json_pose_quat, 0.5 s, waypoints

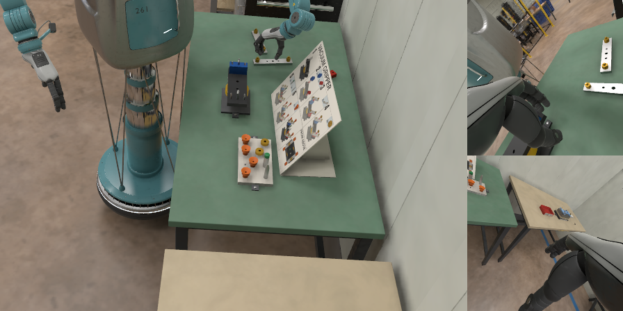R 339 -455 1153, 0 0 -100, 100 0 0, 96, tips 15 -12 123, 21 106 124, 4 106 125. L 340 371 1004, -1 0 -100, 90 45 -1, 47, tips 15 -16 124, 21 -77 125, 4 -77 125. Base. Camera 1570 -794 2198, -53 45 -72, 58 81 8
{"right": {"position": [0.339, -0.455, 1.153], "rotation": [0.000, -0.707, -0.707, -0.001], "gripper": 0.096, "thumb": [0.015, -0.012, 0.123], "index": [0.021, 0.106, 0.124], "middle": [0.004, 0.106, 0.125]}, "left": {"position": [0.340, 0.371, 1.004], "rotation": [0.003, -0.526, -0.850, 0.004], "gripper": 0.047, "thumb": [0.015, -0.016, 0.124], "index": [0.021, -0.077, 0.125], "middle": [0.004, -0.077, 0.125]}, "base": [0.000, 0.000, 0.000]}

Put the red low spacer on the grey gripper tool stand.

{"right": {"position": [0.338, -0.455, 1.153]}, "left": {"position": [0.365, 0.448, 0.994], "rotation": [0.004, -0.171, -0.985, 0.001], "gripper": 0.046, "index": [0.022, -0.077, 0.125], "middle": [0.004, -0.078, 0.125]}}
